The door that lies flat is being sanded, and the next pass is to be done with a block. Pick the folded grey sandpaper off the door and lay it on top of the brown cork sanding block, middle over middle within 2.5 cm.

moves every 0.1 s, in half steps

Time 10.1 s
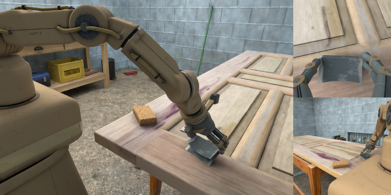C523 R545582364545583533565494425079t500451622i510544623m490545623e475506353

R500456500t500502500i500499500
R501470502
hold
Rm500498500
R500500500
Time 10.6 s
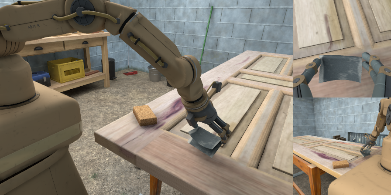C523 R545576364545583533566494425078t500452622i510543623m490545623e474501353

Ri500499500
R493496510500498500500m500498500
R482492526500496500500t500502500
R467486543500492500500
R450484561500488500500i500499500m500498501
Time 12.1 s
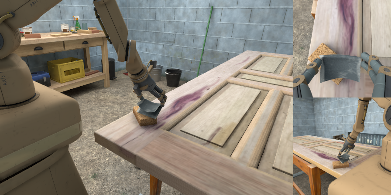C523 R505573412534583544585493448074t500454622i510541623m490543623e462480376

R466532549503490500500
R482538533503494500500i500499500m500498500
R494536519501496502500
R500526510
R502516503
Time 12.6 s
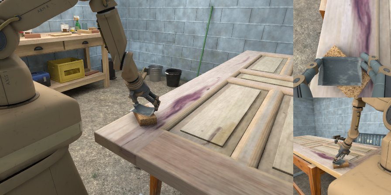C523 R501582419531583546587494451073t500454622i510541623m490542623e463486383

hold
Ri500499500m500498500
hold
Rt500502500
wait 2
R503500500i500499500
Rt500501501m500498500
hold
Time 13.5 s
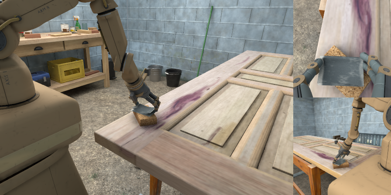C523 R502582419531583546587495451071t500455622i510540623m490541623e464487383

hold
R502500499t500500501i500502501m500500501
R502498499t500492502i500510502m500509502
Rt500484500i500516501m500514501
R503494500t500484499i500516500m500516500
R502484499i500513499m500512499
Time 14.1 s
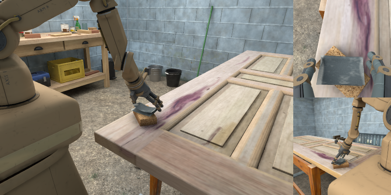C523 R502581418531583546587494451103t500439623i510557624m490557624e464486382

R498472497t500495499i500508499m500508499
R494452492i500504499m500504499
R492438486
R488432479
R485434476
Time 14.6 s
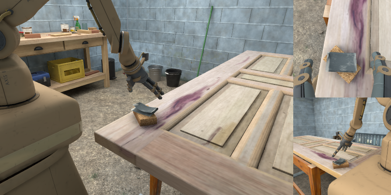C523 R499566415531583546587494451106t500436622i510563623m490562623e457475378

R489450481
R492470486
R497486492
hold
hold
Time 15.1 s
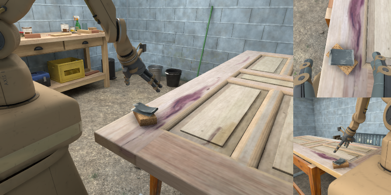C523 R498560412531583546587494451106t500436622i510563623m490563623e451469374

hold
hold
hold
hold
hold
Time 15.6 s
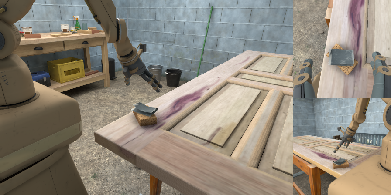C523 R498560412531583546587494451106t500436622i510563623m490563623e451469374

hold
hold
hold
hold
hold
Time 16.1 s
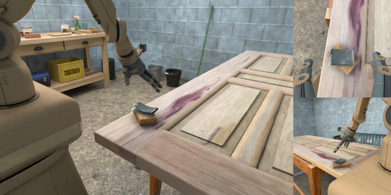C523 R498560412531583546587494451106t500436622i510563623m490563623e451469374

done
